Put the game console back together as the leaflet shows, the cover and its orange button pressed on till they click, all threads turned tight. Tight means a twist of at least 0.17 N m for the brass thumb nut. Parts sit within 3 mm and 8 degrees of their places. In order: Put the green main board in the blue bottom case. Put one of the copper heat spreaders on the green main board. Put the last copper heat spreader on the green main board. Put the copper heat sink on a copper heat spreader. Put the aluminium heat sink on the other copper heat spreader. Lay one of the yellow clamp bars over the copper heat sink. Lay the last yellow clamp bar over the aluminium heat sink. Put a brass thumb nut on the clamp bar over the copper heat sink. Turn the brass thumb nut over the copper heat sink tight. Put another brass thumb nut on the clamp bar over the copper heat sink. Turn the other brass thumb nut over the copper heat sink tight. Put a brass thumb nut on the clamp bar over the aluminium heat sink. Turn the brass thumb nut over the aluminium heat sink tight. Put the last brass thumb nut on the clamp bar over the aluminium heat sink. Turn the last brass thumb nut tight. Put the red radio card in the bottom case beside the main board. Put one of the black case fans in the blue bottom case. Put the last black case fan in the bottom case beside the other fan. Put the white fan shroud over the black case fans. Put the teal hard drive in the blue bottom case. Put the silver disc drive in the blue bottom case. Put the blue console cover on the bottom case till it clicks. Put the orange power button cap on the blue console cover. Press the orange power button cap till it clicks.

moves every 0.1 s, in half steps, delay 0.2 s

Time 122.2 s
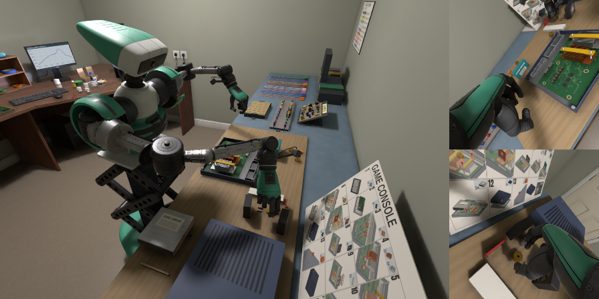C534 R539650385500600500501500400036t515521625i523573625m507573625r490540566l478539559e456597388 L515621516500600500429500570013t517473606i517433608m506457574r490459566l479461560e441587594

R498512499
R500510500
R500508500
R500506500
R500506500
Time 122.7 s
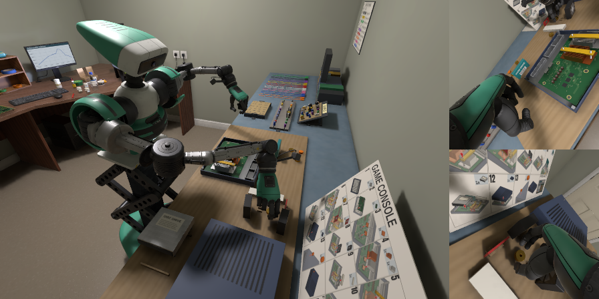C534 R539653385500600500501500400036t515521625i523573625m507573625r490540566l478539559e456598388 L515621516500600500429500570013t517473606i517433608m506457574r490459566l479461560e441587594

R500506500
R500506500
R500504500
R500500500
hold
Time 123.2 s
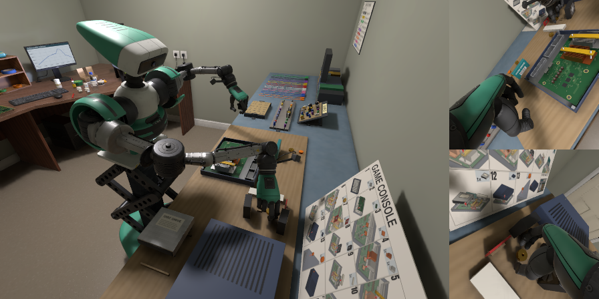C534 R539655385500600500501500400036t515521625i523573625m507573625r490540566l478539559e456599388 L515621516500600500429500570013t517473606i517433608m506457574r490459566l479461560e441587594

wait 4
R497498501
R495496501t500503500i500498500m500497500
Rt500505500i500495500m500495500
R499498502499502502500t500505500m500495500
R500498500499500502500t500505500i500495500m500495500
